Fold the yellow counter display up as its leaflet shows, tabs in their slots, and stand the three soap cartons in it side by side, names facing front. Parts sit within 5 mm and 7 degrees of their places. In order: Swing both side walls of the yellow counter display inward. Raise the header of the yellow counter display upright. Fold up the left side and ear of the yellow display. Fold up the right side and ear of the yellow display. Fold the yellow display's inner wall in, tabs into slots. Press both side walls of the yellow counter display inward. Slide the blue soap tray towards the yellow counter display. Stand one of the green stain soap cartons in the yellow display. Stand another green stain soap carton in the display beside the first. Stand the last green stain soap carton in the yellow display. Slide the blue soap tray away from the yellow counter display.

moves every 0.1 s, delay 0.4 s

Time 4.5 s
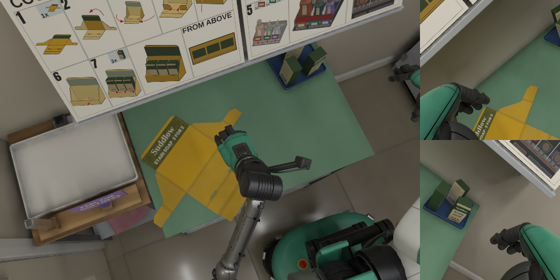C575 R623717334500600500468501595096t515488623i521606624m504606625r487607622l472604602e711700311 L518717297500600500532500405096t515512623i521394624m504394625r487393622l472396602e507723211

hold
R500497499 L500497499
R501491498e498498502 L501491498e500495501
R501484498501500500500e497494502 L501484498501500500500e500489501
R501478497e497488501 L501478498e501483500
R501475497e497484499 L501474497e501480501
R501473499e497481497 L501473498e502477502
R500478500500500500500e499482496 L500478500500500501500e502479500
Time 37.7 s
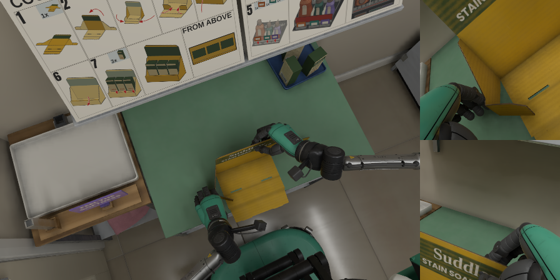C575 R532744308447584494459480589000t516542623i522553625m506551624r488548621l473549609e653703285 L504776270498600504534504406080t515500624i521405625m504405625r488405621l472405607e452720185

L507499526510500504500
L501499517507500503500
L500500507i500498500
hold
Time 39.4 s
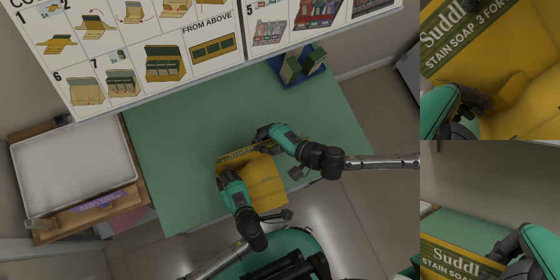C575 R532744308447584494459480589000t516542623i522553625m506551624r487548621l473549609e653703285 L518776284492597521533522408079t515500624i522406626m504406625r488405621l472405607e462730199

L471484485486500495500t500497500i500509500m500505500r500505500l500505500
L471471491488500496500t500497500i500504500m500505500r500504500l500504500
L477457504490500497500t500497500i500504500l500501500
L486450514492501496500
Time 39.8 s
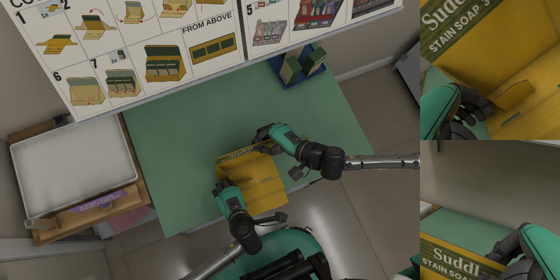C575 R532744308447584494459480589000t516541623i522553625m506551624r487548621l473549609e653703285 L514775276498600505534505406058t515490624i521415626m504416625r488417621l472416609e458727196

L493449516498500492500t500495499i500505499m500502499
L497453513505499488500t500499500i500501500m500501500
L498456510510498487500e491485486
L498458511512498486500i500498500m500499500e492486485
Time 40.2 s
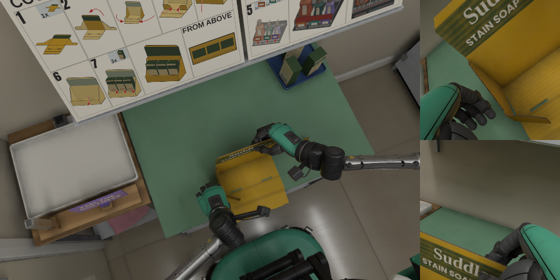C575 R532744308447584494459480589000t516541623i522553625m506551624r487548621l473549609e653703285 L504762273504599489534489407047t515485624i521422626m504423626r488422621l472421609e452718193

L500463516513499487500e494490488
Rm499490494r502492496 L503470521513501488500
L505478528514502489500
L507486532515503490500
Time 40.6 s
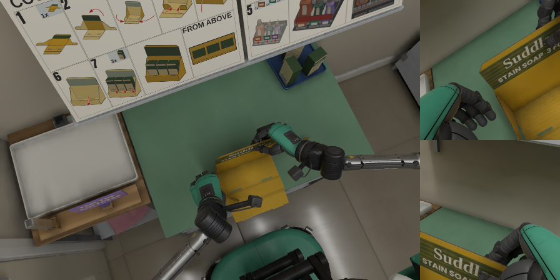C575 R532744308447584494459481589000t516541623i522553625m506551624r487548621l473549609e653703285 L503743278520598497534491406044t515483624i521424626m504424625r488422621l472421609e449711193

Ri497476487m503489493 L508490535516503492500
L508491533515503493500
L505494522510502495500
Rm501490494r502493496 L502499509
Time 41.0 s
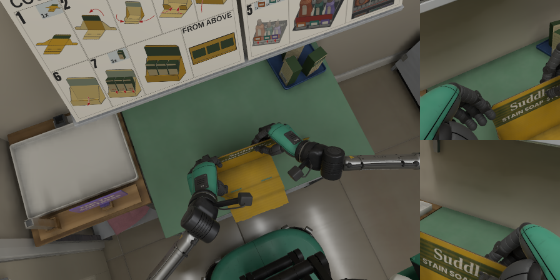C575 R532744308447584494459480589000t516541623i521553625m502550623r487547621l473549609e653703285 L506731288536592515531503405045t515484624i521423625m504423625r488422621l472421609e448709190

hold
Rm499492495
Rt496531483m496493496
hold
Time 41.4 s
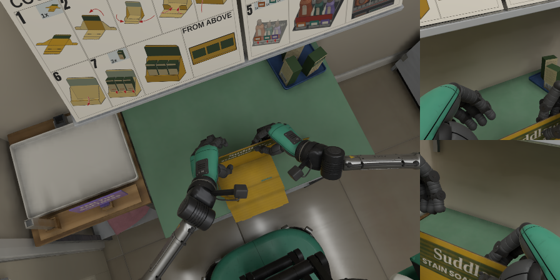C575 R532744308447584494459480589000t516541623i522553625m505550623r487547621l473549609e653703285 L509728300544585528528517406045t515484624i521423625m504423625r488422621l472421609e450713193

Rm499491495r502492496
Rm501490494 L501501500
hold
hold
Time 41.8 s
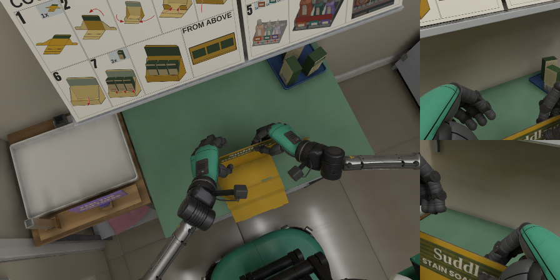C575 R532744308447584494459480589000t516541623i522553625m505551623r487547621l473549609e653703285 L509728300544585529528517406045t515484624i521423625m504423625r488422621l472421609e450714193

hold
Rm499491495 L507514506t500495500i500505500m500505500r500505500l500506500
L515528511
L520536514t500495500i500505500r500505500
L518533513t500496500i500505500m500505500r500505500l500505500
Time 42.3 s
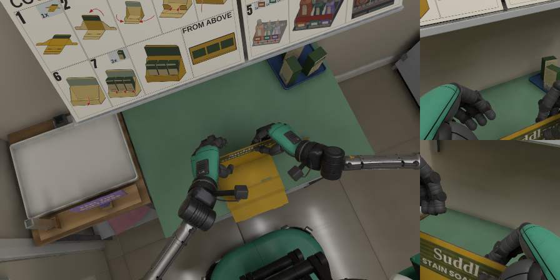C575 R532744308447584494459480589000t516541623i522553625m506551623r488547621l473549609e653703285 L509728299544585529528517406045t515484624i521423625m504423625r488422621l472421609e450714193

L511521508t500496500i500505500r500505500l500505500
L504508503t500496500i500505500m500504500r500505500l500505500
Lt500495500i500505500m500505500r500505500l500505500
Lt500495500i500505500r500505500l500505500
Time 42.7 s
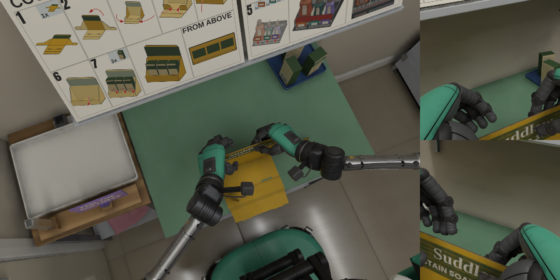C575 R532744308447584494459480589000t516541623i522553625m506551623r488547621l473549609e653703285 L514737303544585528528517406036t515479624i521428625m504427625r488427621l472426609e453719196

L499500501t499495500i500505500m500505500r500505500l500505500
Lt499495500i500505500m500505500r500505500l501505500
Ri497475487r502492495 Lt500495500i500505500m500505500r500505500l501505500
Lt500495500i500505500m500505500r500505500l500505500
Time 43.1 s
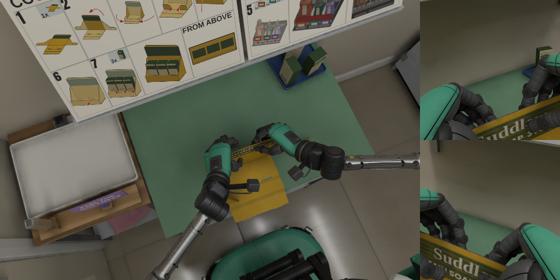C575 R532744308447584494459480589000t516541623i522553625m506551623r488547621l473549609e653703285 L517742305544585529528517406026t516475625i521434625m504432625r488433621l472432609e456722198

Lt500495500i500505500m500505500r500505500l500505500
Ri498475486r501493496 Lt500495500i500505500m500505500r500505500l500505500
Lt500495500i500506500m500505500r500505500l500505500
Lt500495500i500505500m500505500r500505500l500504500
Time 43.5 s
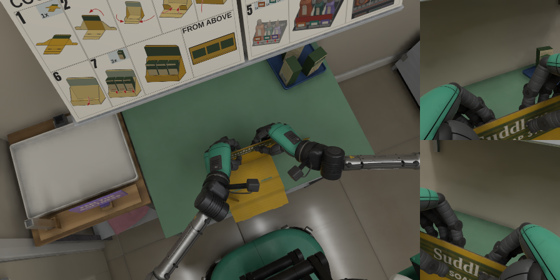C575 R532744308447584494459480589000t516541623i522553625m507551623r488547621l473549609e653703285 L517742305544585529528517406014t515469625i521440625m504439625r488439621l473438609e456722198

Lt500498500m500505500r500504500
Lt501485494i499508496m500503498r500505500l500504500
Lt503471485i499516492m501505496
Lt506460476i498522488m501508494
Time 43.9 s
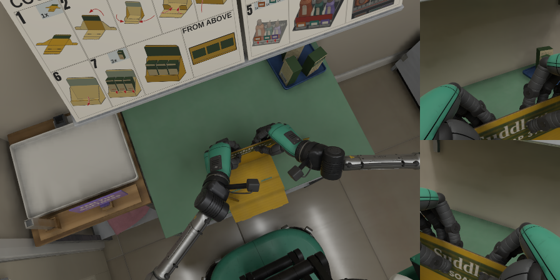C575 R532744308447584494459480589000t516541623i520552625m506551623r489547621l473549609e653703285 L517742305544585529528517406002t515463625i521446626m504445625r488445622l472445609e456722198

Rt497523489i499481490m499492495r501495497 L500500501t505463478r501506497
R501505499t499508497i500493497m499497499r500498499 L500504501501500499500t504464479i495523488m500508496r501507497
R501502499t500499500i500501500m500501500r500501500 L499509500
R500501499t500498500m500501500r500501500l500502500 L499510500i497524488
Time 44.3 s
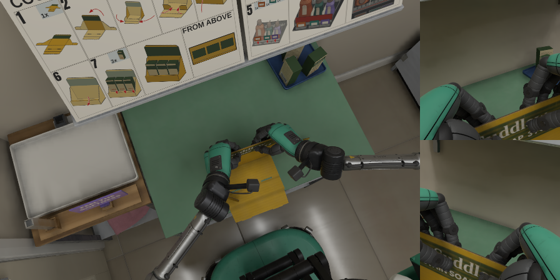C575 R532744308447584494459480589000t516541623i520552625m506551623r489548621l473549609e653703285 L517743305544585528529517406000t516460624i522447626m504449624r487451622l472449609e456722198

R503500500499501499500t499498500i499501500m501501500r500501500l500503500
R517498504498504496500t499497500i499501499m501501499r500502499l500504500
R532496508498508493500t499494500i500505499m500505499r500508501l499507500 L499509500
R542500510497512491500t499488501i500513499m499511500r499519501l500516500
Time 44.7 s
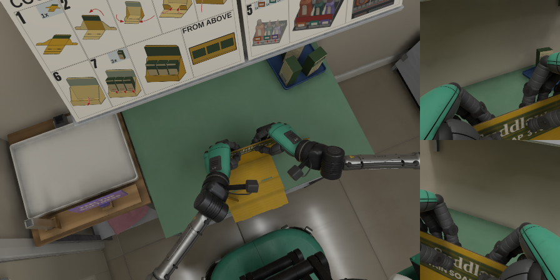C575 R532744308447585494459481589000t517541623i521554626m506552624r488549621l473549609e653703285 L517743305545584530529518406000t516458623i521447626m504449624r487452622l472450609e456723197

R544504511496513490500t499484501i500519499m499516500r500523499l500519501
R543507512496514489500t500481501i500522499m497523500r500522498l500522500 Lt503465480i497525487
R541509512496514489500t500481500i500517500m498521500r500517499l499520500
R536513509496514490500t500481500i501514500m498519500r500515500l500516500
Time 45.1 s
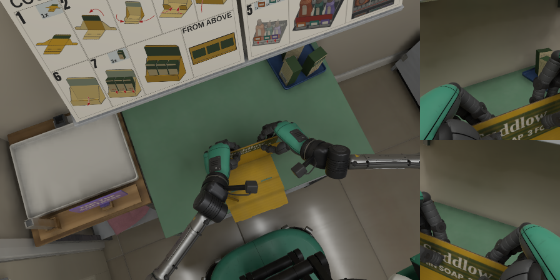C575 R538743310451587495464484592005t516537623i520558625m507557624r488554622l472554609e657701283 L517743305545584530528519406000t517458623i522447626m504449624r487452622l472450609e456723197

R530518507496515491500t500482500i501513501m499515501r500515500l501514499e505498497
R524523504497516492500m500509501r500510500e497501502
R519526502498516493500l500507498 Lt502466480r502507496
R515529500498516494500
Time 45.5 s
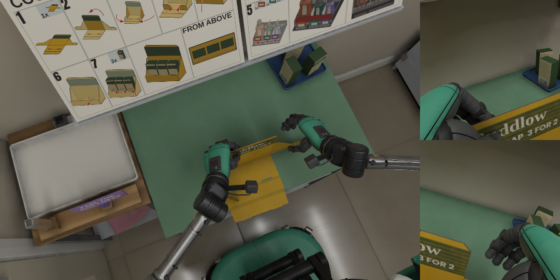C575 R556745315463593499480493598049t515517624i520582625m505580625r488580621l472579609e664698278 L517743305545584530528519406000t517458623i522447626m504449624r487452622l472450609e456723197

R515530500498517494500
R515529501498517494500
R514527500499515495500
R508518500499510497500
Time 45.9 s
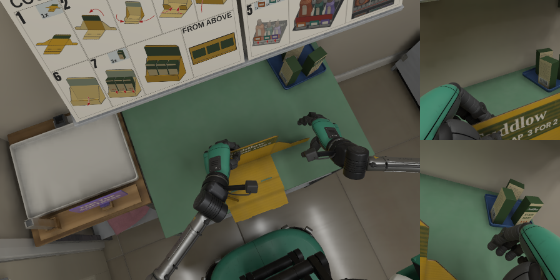C575 R568754316474596502502498600080t515499624i521594626m504594626r488594621l473592608e664698278 L517743305545584530528519406000t517458623i522447626m504449624r487452622l472450609e456723197

hold
hold
Lt501466481i497526486m501507497r502508496
R500502500
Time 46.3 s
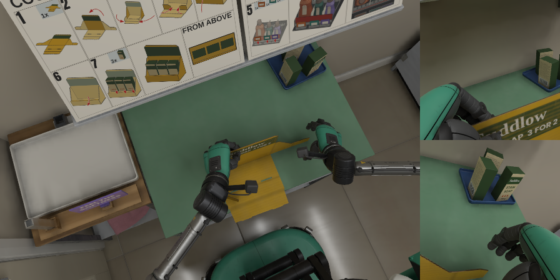C575 R574766316482598505525500597081t515499624i521595626m504595626r488595621l472596607e661703280 L517743305545584530528519406000t517458623i522447626m504449624r487452622l472450609e456723197

R501511499500499499500 L501509496500499501500
R501520498 L502509493502499502500e498501492
R501522497 L502509494502500502500
R500519495
R498512491 L500509499
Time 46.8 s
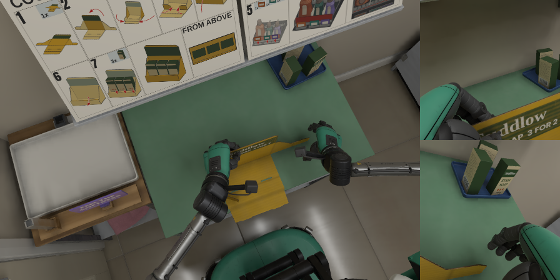C575 R575768316483598505528500596081t515499624i521595626m504595626r488595621l472596607e660704280 L517743305545584530528519406000t516458623i522447626m504449624r488452622l472450609e456723197

R497505486
R498500482
R499499481e500499501
R498499480499499499500 Lt500467482
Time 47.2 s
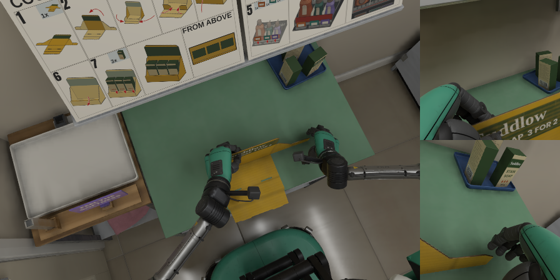C575 R576776315484599505528500596081t515499624i521595626m504595626r488595621l472596607e659707280 L517743304543584534528523407000t516458623i522447626m504449624r488452622l472450609e455723195

R496499478499497498500
R493499476499491496500i499498500
R491499477501486495500m500499499
R485500481502482495500
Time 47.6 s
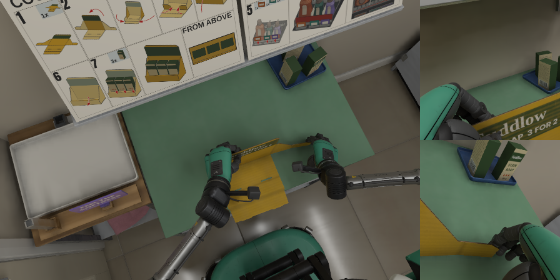C575 R575777308484599505528499596081t515499624i521595625m504595626r488595621l472596606e659708279 L517743304543584534528523407000t516458623i522447626m504449624r488452622l472450609e455723195

R480501487503481495500
R477502496504480495500i501499500
R477503503505481495500m500500501
R481503510505481495500e492496506
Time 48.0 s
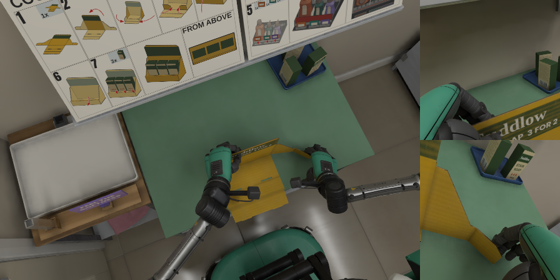C575 R573776299488599504517498599081t515499624i520595625m504595625r488595621l472596606e658709280 L517743304543584534528523407000t516458623i522447626m504449624r488452622l472450609e455723195

R487502513504481496500
R495500511502485497500 Lr502509495
R502499505500489498500
R510490497498494498500i500501500
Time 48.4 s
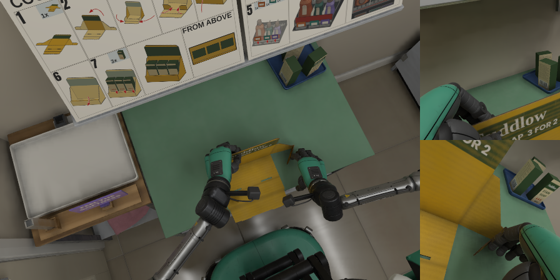C575 R565777296494600507489492599080t515499624i521594625m504594625r488595621l472596606e653711282 L517743304543584534528523407000t516458623i522447626m504449624r488452622l472450609e455723195

R516481493497498498500m500501499
R519475502496500499500
R517476518495500499500
R509488534495500498500
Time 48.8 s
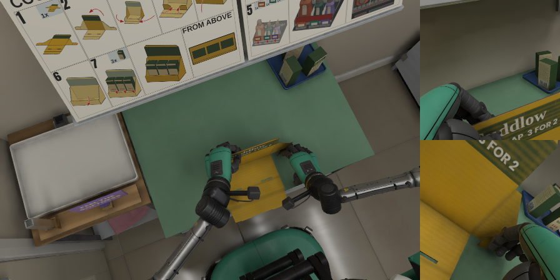C575 R562777299497600509467490594080t515499624i521593625m504594626r488595621l472596606e654708283 L517743304543584534528523407000t516458623i522447626m504449624r488452621l472450609e455723195

R499502542495500498500
R493518529e487503509
R492527509e487508508 Lt499468482i497527485m500506497r501508495
R497522492
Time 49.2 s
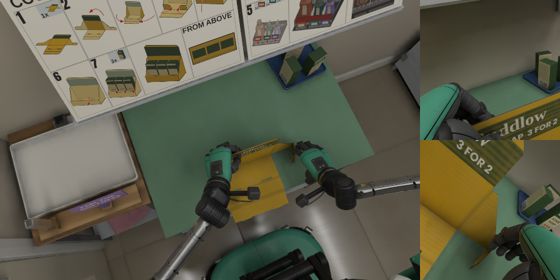C575 R569769300499600504465495594080t515499624i521594625m504594625r488595621l472596606e662701279 L517743303543584534528523407000t516458623i522447626m504449624r489452621l472450609e455723195

R502510483
R504501476
R503499471
R498499468501500500500
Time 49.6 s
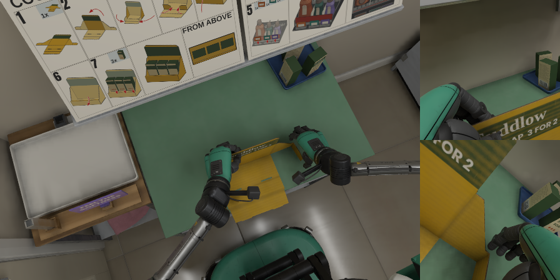C575 R568774311501600500465501594081t515499624i521594625m504595625r488595621l472596606e659701281 L517743304543584534528523407000t516458623i521447626m504449624r489452621l472450609e455723195

R491499467
R483500468502500501500i500498501
R477501472503500501500e474515512
R471502478503500501500i500497501e467516514
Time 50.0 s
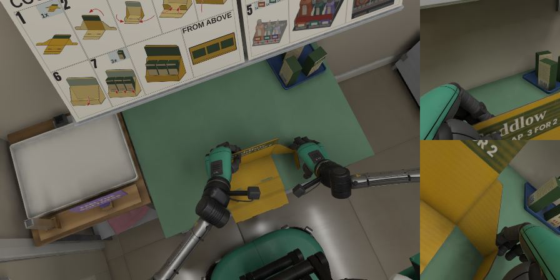C575 R569776302500600500465500594081t515499624i521596625m504595625r488595621l472596606e660703280 L517743304543584534528523407000t516458623i521447626m503449624r488451621l472450609e455723195

R466502486503500501500e463516513
R465501495505500502500i501498500e463516510
R466500502508500503500e466514508
R471500511510499503500i501500499e473510505
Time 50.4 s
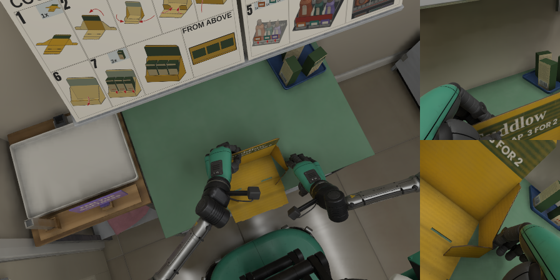C575 R563776289499600504466496594081t515499624i521595626m504595625r488595621l472596606e654708282 L517743304543584534528523407000t516458623i521447626m503449624r488451621l472450609e455723195

R478500516511499504500i501501499e481506503
R488500513i501502499
R495500505503500501500i500503500
Rm500501501
